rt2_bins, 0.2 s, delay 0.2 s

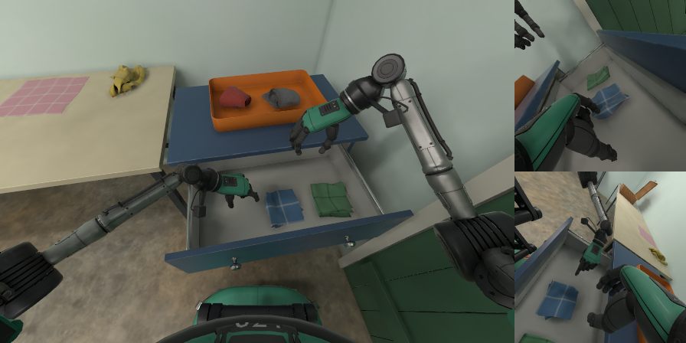R 490 -141 879, -1 1 -100, 0 100 1, 46, tips 15 17 125, 21 77 126, 4 77 125, -13 78 122, -28 79 109. L 436 46 678, 2 -14 -99, -19 97 -14, 49, tips 15 -4 127, 15 -92 126, 6 -43 75, -10 -40 66, -21 -39 59. Base. Head 0 45. Camera 148 0 1253, 58 0 -81, 0 -100 0

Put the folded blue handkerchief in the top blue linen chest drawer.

0 128 128 128 128 128 128 134 128 128 128 128 128 128 128 128 128 128 128 128 128 128 128 130 119 127 132 128 128 174 128 120 128 128 134 128 128 128 128 128 128 128 128 128 128 128 128 128 128 128
